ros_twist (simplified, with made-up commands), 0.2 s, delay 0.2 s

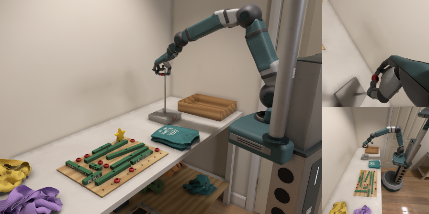R 646 127 1049, 10 -16 -98, 90 43 2, 9, tips 18 30 106, 18 63 108, 6 44 64. Base. Camera -480 1027 1371, 74 -58 -33, -62 -78 0

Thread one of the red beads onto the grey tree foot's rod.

twist: {linear: {x: 0.114, y: -0.135, z: 0.057}, angular: {x: -0.01, y: 0.04, z: -0.25}}
gripper: {position: 0.006}
thumb: {thumb_x: 0.006, thumb_y: -0.003, thumb_z: 0.001}
index: {index_x: 0.000, index_y: 0.000, index_z: 0.000}
middle: {middle_x: 0.000, middle_y: 0.005, middle_z: 0.001}
cmd_vel: {linear: {x: 0.000, y: 0.000}, angular: {z: 0.00}}
